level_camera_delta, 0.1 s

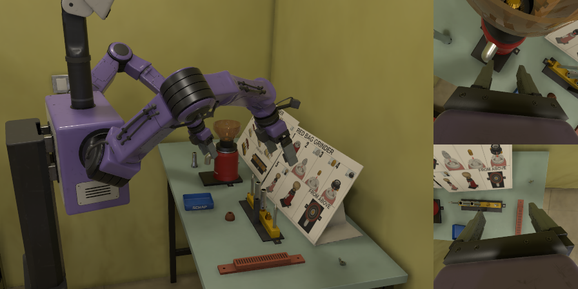R 198 481 1170, 39 90 20, 45 0 -89, 94. L -19 668 1627, 38 90 21, 62 -7 -78, 50. Base. Camera 814, 1 36 93, 100 -1 0

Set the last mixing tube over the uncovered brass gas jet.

R500500500500500500500 L464507561500481502500 B500500500
